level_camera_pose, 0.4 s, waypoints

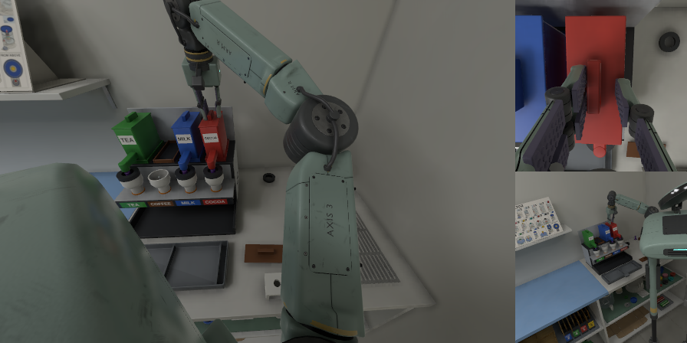R -143 183 541, -2 96 29, 100 1 5, 27. Base. Head 42 38. Camera 546, 0 62 79, 100 0 0
R464546385498596529600501505027 B500500500 E500500

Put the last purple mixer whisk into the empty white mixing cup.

R468539387498596529600500505034
